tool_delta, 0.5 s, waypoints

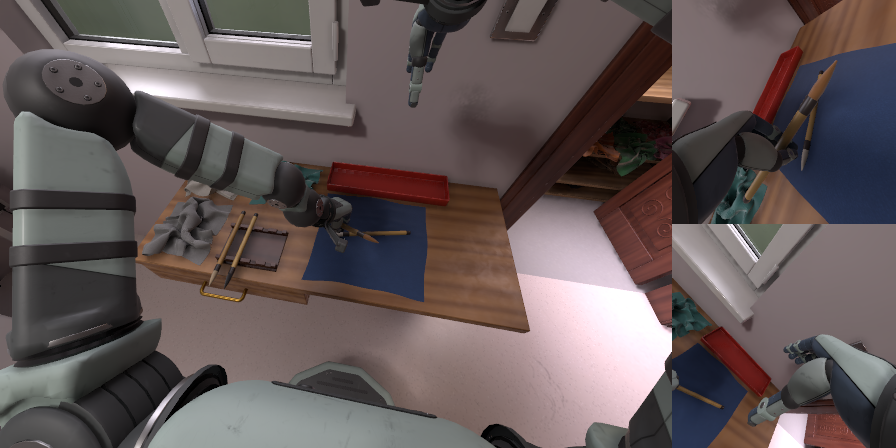R 114 191 388, 0 100 0, 17 0 98, 81, tips 13 -10 103, 18 89 104, 3 90 105, -11 90 102. L 9 527 352, 0 100 1, -59 1 -81, 0, tips 12 -36 104, 18 -43 105, 4 -45 104, -11 -43 102. Base. Head 10 55. Camera 1410, 0 82 57, 100 0 0

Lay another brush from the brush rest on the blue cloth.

R499500500500500500500 L543466522500500460500t503494498i499507497m500501499r500501500 B500500500
